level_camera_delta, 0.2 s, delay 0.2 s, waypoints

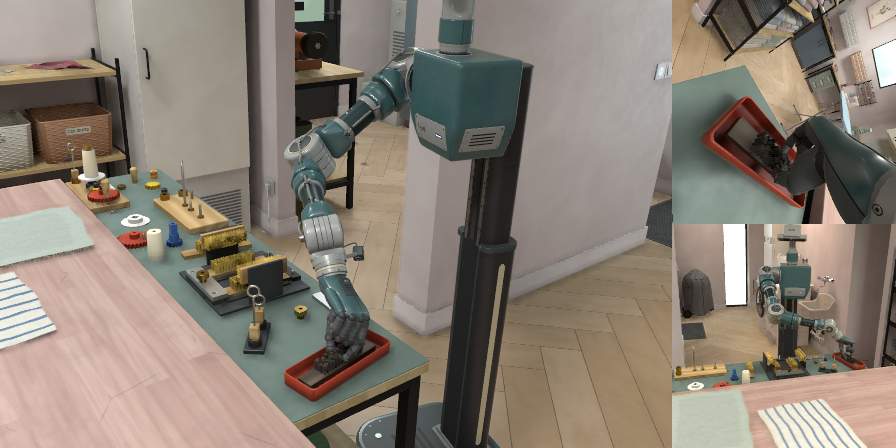R 20 691 1007, -26 93 -27, 72 0 -70, 13, tips 14 28 124, 15 68 125, 7 45 62, -10 43 56, -22 42 50. Camera 728, 1 40 92, 100 -2 0

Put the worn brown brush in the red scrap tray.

R500500500500500500499t500499500i500500500m500499501r500500500l500500500
